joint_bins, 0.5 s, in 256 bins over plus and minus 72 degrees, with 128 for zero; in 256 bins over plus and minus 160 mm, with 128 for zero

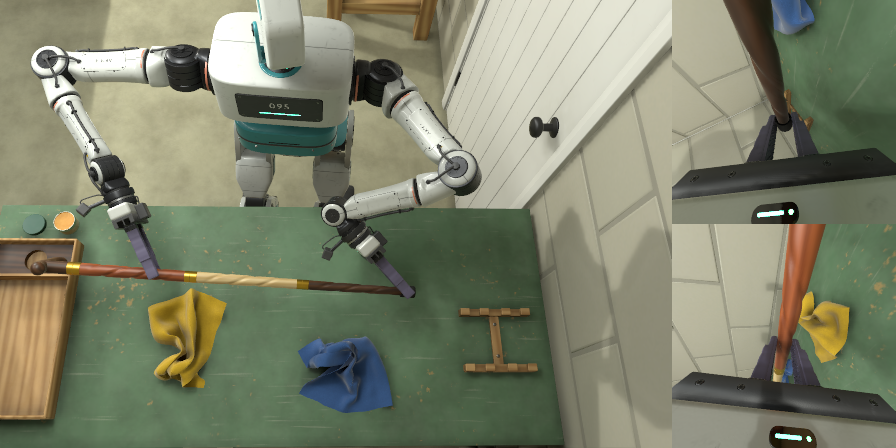R joints 107 88 -114 127 57 -16 -54, 535 -259 172, 81 47 -34, -34 -9 -93, 26. L joints 101 38 -120 121 -146 115 27, 520 335 117, 61 71 -34, -41 -9 -91, 27. Torso joints 288. Base. Camera 878 144 1413, -37 1 -93, -7 100 3

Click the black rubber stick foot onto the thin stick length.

127 128 128 128 124 129 132 0 137 131 115 130 130 120 133 1 130 128 128 128
